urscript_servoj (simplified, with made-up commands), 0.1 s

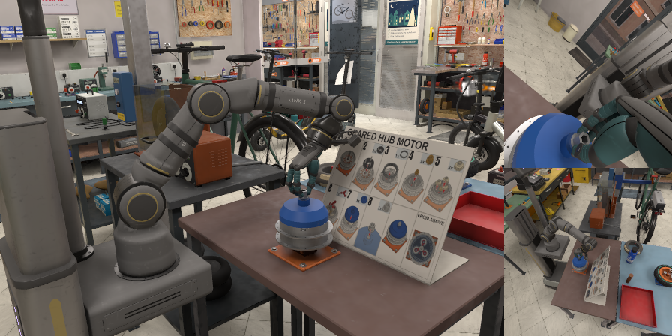R joints 16 33 -8 70 -5 114 165, 401 -165 164, -1 1 -100, -99 15 1, 12, tips 12 26 105, 18 50 106, 3 50 105. Torso joints 466. Base. Camera -260 -860 520, 57 77 -29, 80 -60 -4
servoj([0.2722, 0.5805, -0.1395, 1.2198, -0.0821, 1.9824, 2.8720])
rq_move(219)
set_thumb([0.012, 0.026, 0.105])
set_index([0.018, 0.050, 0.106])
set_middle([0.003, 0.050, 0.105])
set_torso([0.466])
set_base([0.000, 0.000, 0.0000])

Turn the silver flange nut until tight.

servoj([0.2663, 0.5731, -0.1406, 1.2257, -0.0972, 1.9774, 2.8531])
rq_move(208)
set_thumb([0.012, 0.024, 0.105])
set_index([0.018, 0.052, 0.106])
set_middle([0.004, 0.053, 0.105])
set_base([0.000, 0.000, 0.0005])
